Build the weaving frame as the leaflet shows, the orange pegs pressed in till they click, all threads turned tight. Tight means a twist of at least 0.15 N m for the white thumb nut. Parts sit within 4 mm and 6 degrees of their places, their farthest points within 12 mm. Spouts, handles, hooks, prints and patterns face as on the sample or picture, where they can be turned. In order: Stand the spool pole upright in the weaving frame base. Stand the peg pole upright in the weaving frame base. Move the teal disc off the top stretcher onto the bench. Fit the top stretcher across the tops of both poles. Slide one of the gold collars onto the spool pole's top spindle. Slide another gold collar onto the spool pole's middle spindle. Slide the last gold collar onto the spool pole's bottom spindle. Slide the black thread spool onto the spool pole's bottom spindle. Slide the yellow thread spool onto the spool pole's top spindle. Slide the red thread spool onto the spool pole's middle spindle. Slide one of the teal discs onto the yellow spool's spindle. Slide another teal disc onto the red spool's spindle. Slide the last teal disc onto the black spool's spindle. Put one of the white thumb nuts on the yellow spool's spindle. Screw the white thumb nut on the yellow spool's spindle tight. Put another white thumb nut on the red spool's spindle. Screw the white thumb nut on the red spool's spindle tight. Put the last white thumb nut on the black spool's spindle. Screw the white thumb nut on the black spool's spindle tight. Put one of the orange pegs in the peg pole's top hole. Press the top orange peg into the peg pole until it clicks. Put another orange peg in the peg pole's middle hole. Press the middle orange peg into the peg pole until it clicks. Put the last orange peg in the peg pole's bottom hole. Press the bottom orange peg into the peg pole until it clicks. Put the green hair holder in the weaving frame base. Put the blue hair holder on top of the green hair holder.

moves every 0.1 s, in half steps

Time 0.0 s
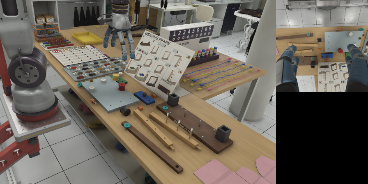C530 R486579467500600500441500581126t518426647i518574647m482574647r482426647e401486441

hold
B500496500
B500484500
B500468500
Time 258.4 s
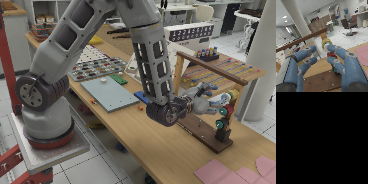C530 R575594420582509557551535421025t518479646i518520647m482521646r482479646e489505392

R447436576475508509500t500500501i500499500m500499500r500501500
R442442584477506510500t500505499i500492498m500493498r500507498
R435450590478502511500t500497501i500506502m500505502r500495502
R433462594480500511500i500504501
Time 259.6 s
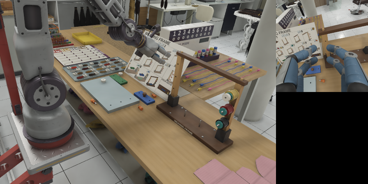C530 R530586478565554553554517417023t518480647i518519646m482520646r482480646e432486409

R423532587486484523500
R424538586484482524500
R423542583481482525500
R421544582481484525500
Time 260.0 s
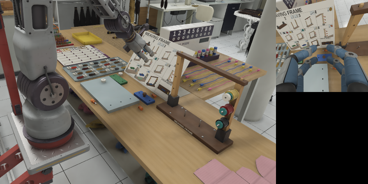C530 R514594496548571552560516422023t518480647i518519646m482520646r482480646e434486411

R422550580480486522500
R423554577478486521500
R422558574476488521500
R423560572475488520500
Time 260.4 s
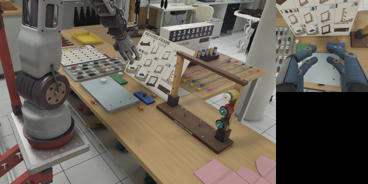C530 R497606511531585542565513425023t518480647i518519646m482520646r482480646e440487423

R424564568472488521500
R424566564472490521500
R425566562475490520500
R428568559475492520500
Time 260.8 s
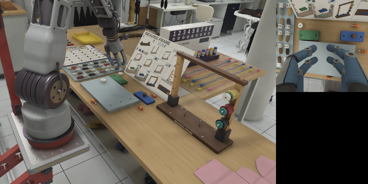C530 R480620524516596525569507428023t518480647i518519646m482520646r482480646e445493443

R430572555473492519500
R430574554473492517500
R435570547474494515500
R443562539477496514500
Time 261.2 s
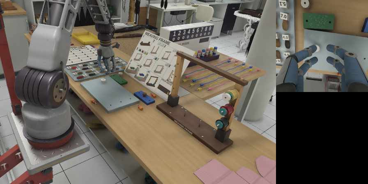C530 R466636534504600505572501430023t518480647i518519646m482520646r482480646e446504465

R462542525485498509500
R479524513493498506500
hold
R499504502
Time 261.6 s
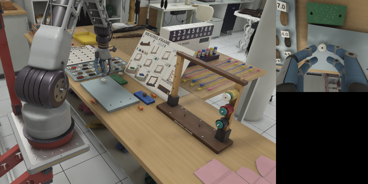C530 R461640537500600500573500431023t518480647i518519646m482520646r482480646e446510473

hold
R500500500
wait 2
R502508501
R502518501500502500500
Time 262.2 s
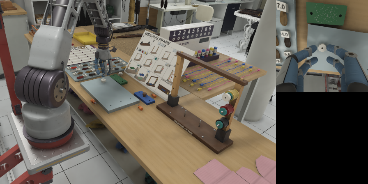C530 R462642537500600500572500431023t518480647i518519646m482520646r482480646e446510473

R502534501
R502544501
R502542501
R500532500
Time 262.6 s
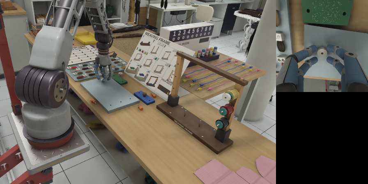C530 R462650537500600500572500431023t518480647i518519646m482520646r482480646e448514478

R500520500
R500510500
hold
R500502500
hold
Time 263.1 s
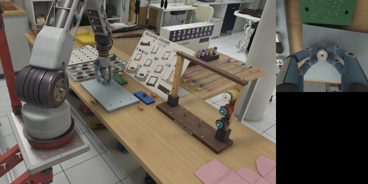C530 R462652537500600500572500431023t518480647i518519646m482520646r482480646e448515479

hold
Rt500502500i500499500m500498500r500501500
Rt500505500i500496500m500495500r500505500
hold
Rt500505500i500496500m500495500r500505500
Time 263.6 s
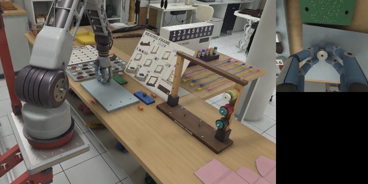C530 R462652537500600500572500431016t518484646i518516646m482516647r482484646e448515479

Rt500505500i500496500m500495500r500505500
Ri500496500m500495500r500505500
Rt500503500i500496500
Rt500503499i500496499m500496498r500504498
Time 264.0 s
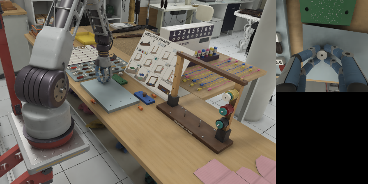C530 R462652537500600500572500431007t518489647i518512646m482512647r482488647e448515479

Rt500504498i500494498m500493497r500506497
Rt500502499i500498499m500496498r500504498
Rt500503499i500497499m500495498r500504499
Ri500497499m500494498r500505499
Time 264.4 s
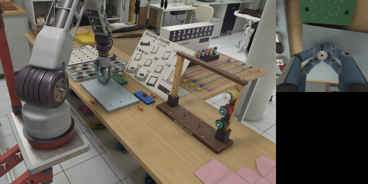C530 R462652537500600500572500431003t518491646i518510645m482510646r482490646e448515479

Rt500503499i500496498r500506498
hold
Rm500494498
Ri500497499
R500498500
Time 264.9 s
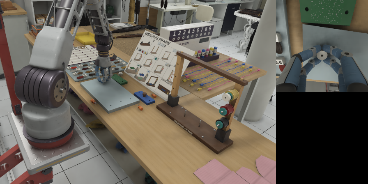C530 R462652537500600500572500431002t518491646i518509645m482510646r482490646e448515479

R500496500
R501486498
R501474498
R507460494503494499500
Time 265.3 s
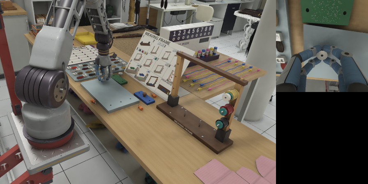C530 R462649537500600500572500431002t518491646i518509645m482510646r482490646e448514477

R515452489505484498500
R532454474509468493500
R547466463511454489500
R558474454512444487500
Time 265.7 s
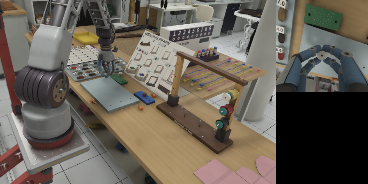C530 R469640532504600507585500448002t518491646i518509645m482510646r482490646e448506468

R561478451513440484500
R560480449513440479500
R560482449509440478500
R560482449506442474500
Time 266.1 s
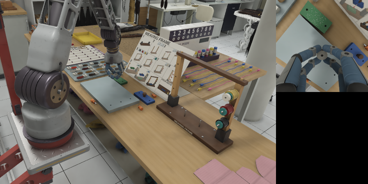C530 R482635522511598519599490490002t518491646i518509645m482510646r482490646e451500456

R560482449505442472500
R558482448504442469500
R559482446502444468500
R560480444501446466500
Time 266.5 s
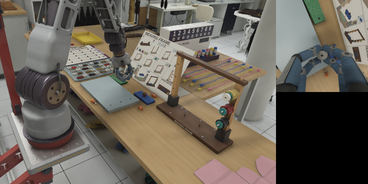C530 R494631511522593530590469531002t518491646i518509645m482510646r482490646e453495445

R560482444500448468500
R544486455499458476500
R532490470499472482500
R527490476498478484500
